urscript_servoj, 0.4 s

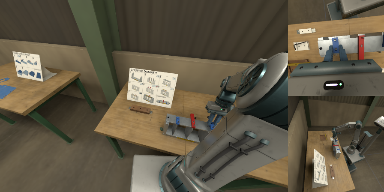R joints 53 5 17 121 -8 70 161, 300 -212 204, -27 6 -96, 22 98 0, 17. Torso joints 464. Base. Camera 6 153 679, 72 3 -69, 4 -100 0
servoj([0.9280, 0.0865, 0.2978, 2.1052, -0.1422, 1.2198, 2.8018])
rq_move(215)
set_torso([0.464])
set_base([0.000, 0.000, 0.0000])

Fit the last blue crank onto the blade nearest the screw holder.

servoj([0.9235, 0.1005, 0.2974, 2.1154, -0.1466, 1.1969, 2.8098])
rq_move(254)
